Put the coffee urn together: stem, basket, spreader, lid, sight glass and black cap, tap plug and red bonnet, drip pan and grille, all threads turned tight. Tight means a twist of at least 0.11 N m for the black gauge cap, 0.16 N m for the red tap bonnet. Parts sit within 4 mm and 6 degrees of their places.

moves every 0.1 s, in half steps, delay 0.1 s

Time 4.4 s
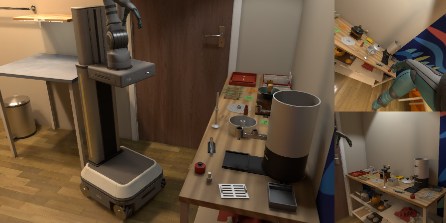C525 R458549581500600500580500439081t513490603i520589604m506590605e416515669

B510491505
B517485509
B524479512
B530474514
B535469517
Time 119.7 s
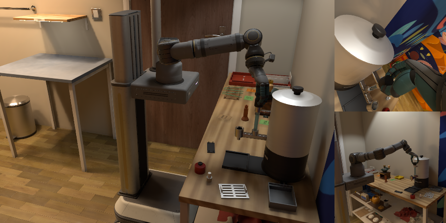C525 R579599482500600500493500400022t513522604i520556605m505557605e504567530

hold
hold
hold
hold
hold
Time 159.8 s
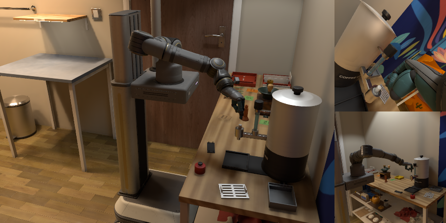C525 R564617486519594471527467410000t518538568i514541605m505537563e472560537

R502526506
R501528504
R501524502
R500522500
R500518500
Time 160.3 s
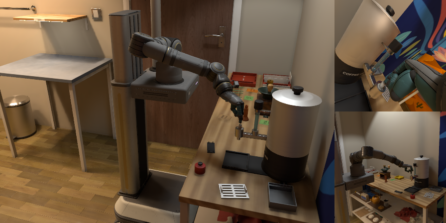C525 R564623487519594471527467410000t518537568i514540605m505537563e472563536

R502518499
R502520499502500499500
R502522499
Ri500500501e497518497
hold
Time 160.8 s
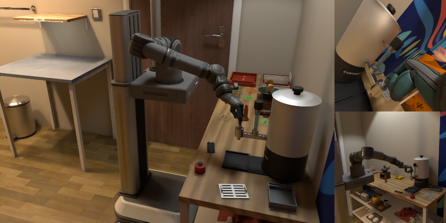C525 R564623487519594471527466410000t518537568i514541605m505537563e473563536

Ri500498499
hold
Ri500499500
hold
hold
R504506499i500499500
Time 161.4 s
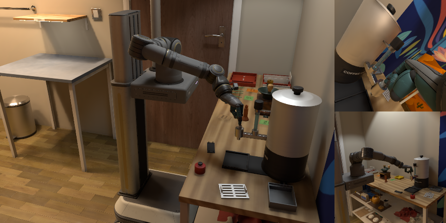C525 R564624487519594471527466410000t518537568i514541605m505537563e472565536

R503496497
R503484497i500498499
R502472499
R500464500
R501464502
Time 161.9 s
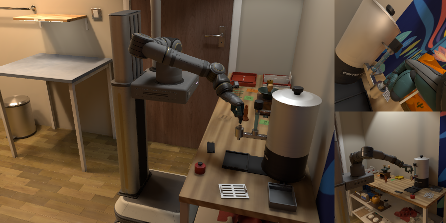C525 R564621487519594472527467410000t518537568i515539604m505537563e472563537

R502472499i500501501
R502482499
R502488499
hold
hold
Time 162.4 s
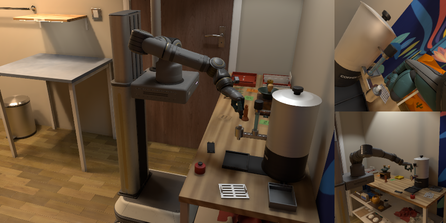C525 R564617487519594472527467410000t518537568i515540605m505537563e472559538

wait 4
Rt500500502i499503501
Rt499499514i499515503m500500509
Rt497484532i500528504m499509528
Rt496465534i502539500m500533539
Rt496456521i504532498m501550531
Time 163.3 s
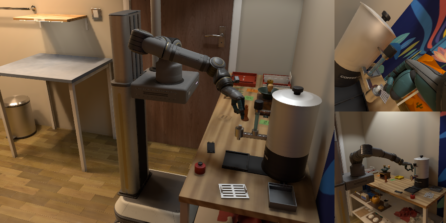C525 R564617487519594472527467410006t516531591i514558608m504540583e472559538

Ri505524496m501539514
Rt499482498i504512497m501524502
Rm500510499
hold
hold
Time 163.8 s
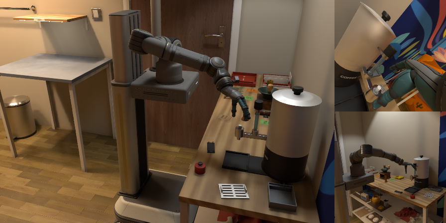C525 R564617487519594472527467410081t513490603i520589604m505589605e472559538

R488508495502498501500t500505501i500494501m500493500e488510503
R474520486505498503500t500511501i500488501m500487500
R450538474508494508500t500513501i500487500m500487500
R429554465513492511500t500506501i500499500m500498500
R412566457516490512500t501521500i500492501m500491500
R403574454518488514500t500503500i500497500m500497500e465504522
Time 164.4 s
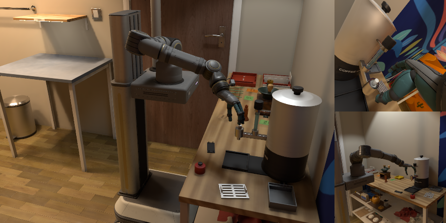C525 R558621484517596476531471409063t513502605i519577605m505577605e468560539

R398580451519488516500i500498499e472504518
R398582451521488517500t500498499i500503499m500499500e481500513
R402586452521486517500t500497499i501500499m501500500
R409586456521486517500i500499500
R426580462519488516500i500499500m500501500
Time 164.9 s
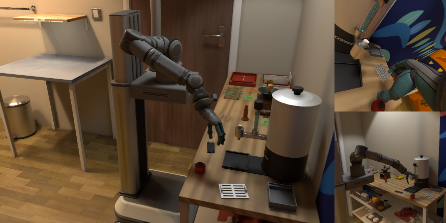C525 R539637476508599489540487409054t513507605i520575605m505573605e463561543

R445570471516490514500e519508485
R466554482
R483540490
R493526496503498503500
R500518500
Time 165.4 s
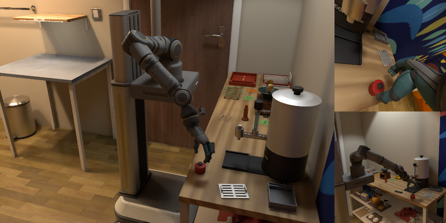C525 R528650471500600500546499411056t513505604i520574605m505574605e466562540

hold
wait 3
R500500500
hold
hold
R502518499
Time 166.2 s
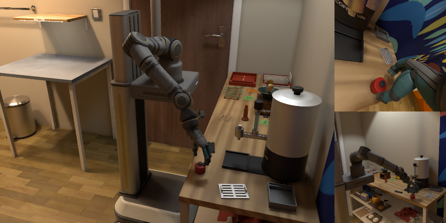C525 R528652471500600500547500412056t513505604i520574605m505574605e466563540

R502534499t500504500i500497500m500497500
R502546501i500498500m500499500
R502546501t500510500i500495500m500496500
R500532500t500502500i500499500m500499500
Rt500507500i500496500m500496500
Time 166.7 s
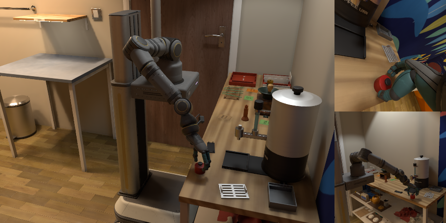C525 R528659471500600500547500412046t513512604i520570605m505571605e467568538

Rt500497500i501500500m500499500
Rt500501500i500497500m500498500
Rt500504500i500495500m500495500
Rt500504500
Rt500504500i500495500m500495500
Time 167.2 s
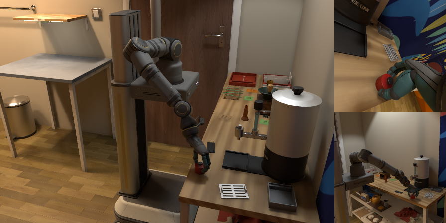C525 R528660471500600500547500412038t513515604i520565605m505566605e467568538

Rt500504500i500495500m500495500
Rt500499500i500501500m500495500
Rt499500500i500499500m501500500
Rt500507499i500497499m500498499
Rt501514497i499494499m500496498
Rt501512498
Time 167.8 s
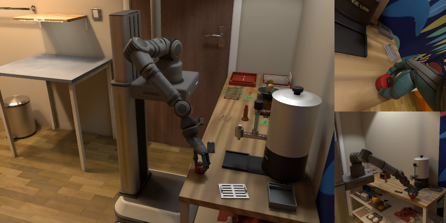C525 R528660471500600500547500412035t513515604i520563605m505563605e467568538

Rt501512498i499494499m500495499
Rm500494499
R502496499i500493499e493504504
R502480501
R507462502t501512498
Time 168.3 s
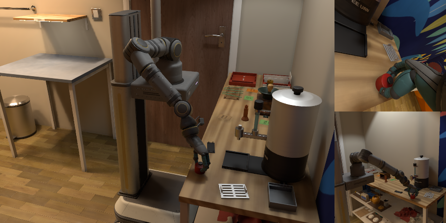C525 R528659471500600500547500412033t513516604i520562605m505562605e467568538

R516432506500498500500i499493499
R530406513t501513497e504436515
R546386519500496500500e509428518
R561380527500494500500t501514497m500494498e513428519
R573380532i499492499e521430517
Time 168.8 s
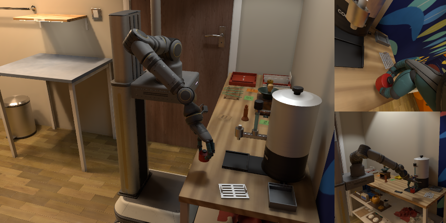C525 R532645472500600500548500412033t513517604i520563605m505562605e467560540

R582382534500494500500m500493498e527436516
R589386538500494500500
R595392538500494500500t502515497
R603406543502494499500
R607422544502494499500
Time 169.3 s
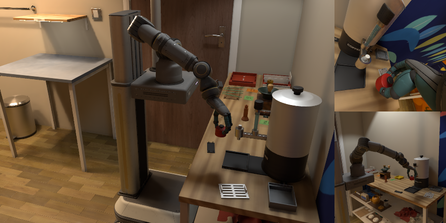C525 R550621480500600500551500414033t513517604i520562605m506562605e474546543

R600448539500494500500t501516497i499491498m499493498
R584472533500494500500
R556496522
R532510512
R514514505
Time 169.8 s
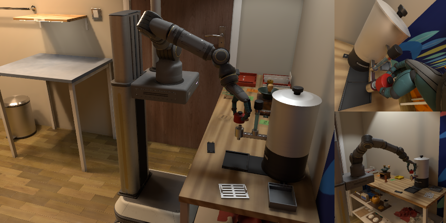C525 R564615486500600500554500416033t513517604i520562605m505562605e482543542

R504512501
R502508499
hold
hold
hold
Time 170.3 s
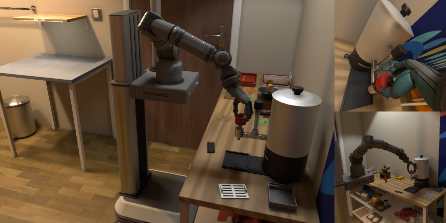C525 R565617486500600500554500416033t513517604i520562605m505562605e483544541

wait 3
R498508501501500498500e493510496
R498514501501500496500
R498522501
R500522500
R500524500
R500524500
